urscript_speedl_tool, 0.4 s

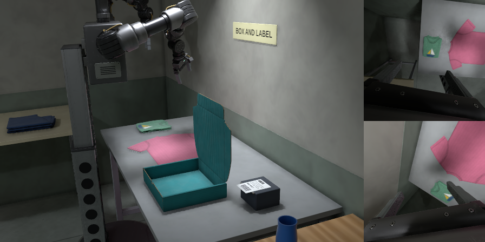R -2 402 2120, 18 89 42, -49 45 -75, 110. L -229 263 2406, 0 100 0, 22 0 -98, 110. Base. Camera 781, -1 30 95, 100 4 0

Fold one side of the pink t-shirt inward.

speedl(in_tool([-0.066, 0.010, 0.105, 0.55, -0.05, 1.12]), a=5) # right
rq_move(0) # right
speedl(in_tool([0.000, 0.000, 0.000, 0.00, 0.00, 0.00]), a=5) # left
rq_move(0) # left
set_base([0.000, 0.000, 0.000])
